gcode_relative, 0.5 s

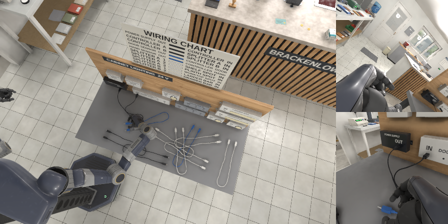R 511 -292 42, -28 58 -76, 90 44 0, 19, tips 15 23 124, 15 71 125, 6 43 74, -10 40 66, -22 39 60. L 398 446 179, 34 -93 -14, -94 -34 0, 18, tips 15 -24 124, 15 -70 126, 6 -43 75, -10 -40 66, -22 -39 59. Base. Camera 258 -663 1402, 29 10 -95, 34 -94 0

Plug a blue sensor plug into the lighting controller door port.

T1 G91 G1 X0.0 Y-0.6 Z-1.5 A0.0 B-0.2 C0.5 S18.6
T2 G91 G1 X0.0 Y0.0 Z0.0 A0.0 B0.0 C0.0 S18.0
